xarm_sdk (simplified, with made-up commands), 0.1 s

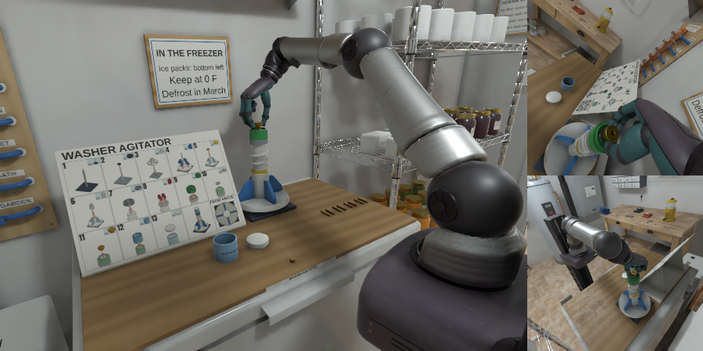R 656 -101 293, 0 0 -100, 23 97 0, 23, tips 15 26 124, 24 65 126, 6 62 126, -10 40 66, -22 39 60. Base. Camera -31 487 432, 71 -63 -33, -67 -74 -4
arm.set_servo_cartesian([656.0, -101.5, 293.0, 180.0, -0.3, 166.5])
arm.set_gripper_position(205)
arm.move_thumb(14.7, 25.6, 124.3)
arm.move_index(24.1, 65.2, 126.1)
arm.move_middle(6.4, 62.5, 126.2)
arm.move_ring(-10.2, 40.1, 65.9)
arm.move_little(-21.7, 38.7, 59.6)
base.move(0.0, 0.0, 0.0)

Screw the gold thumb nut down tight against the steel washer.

arm.set_servo_cartesian([654.6, -102.4, 293.2, 180.1, 0.1, 138.5])
arm.set_gripper_position(45)
arm.move_thumb(16.7, 48.6, 118.3)
arm.move_index(22.1, 52.2, 122.1)
arm.move_middle(5.5, 54.5, 122.1)
arm.move_ring(-10.2, 40.1, 62.9)
arm.move_little(-20.7, 38.7, 56.6)
